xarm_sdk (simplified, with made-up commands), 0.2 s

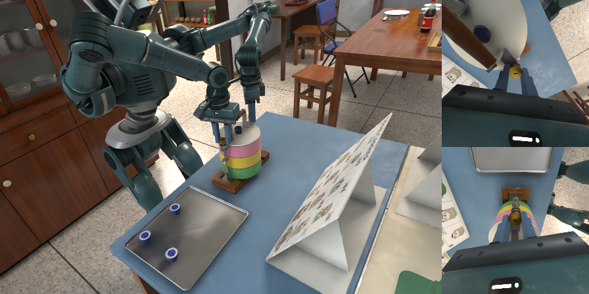R 423 -35 189, 0 1 -100, -97 -26 0, 24. L 424 130 189, 0 0 -100, -62 79 0, 24. Base. Camera 899 -582 667, -55 61 -57, 79 61 -11
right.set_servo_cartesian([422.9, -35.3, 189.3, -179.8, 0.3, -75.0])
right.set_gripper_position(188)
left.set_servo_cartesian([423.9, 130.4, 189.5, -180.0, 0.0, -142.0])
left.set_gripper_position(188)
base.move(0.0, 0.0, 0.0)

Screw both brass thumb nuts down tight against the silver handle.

right.set_servo_cartesian([423.1, -35.8, 190.3, -179.8, 0.4, -85.8])
right.set_gripper_position(268)
left.set_servo_cartesian([423.4, 130.3, 189.5, -180.2, 0.1, -153.0])
left.set_gripper_position(268)
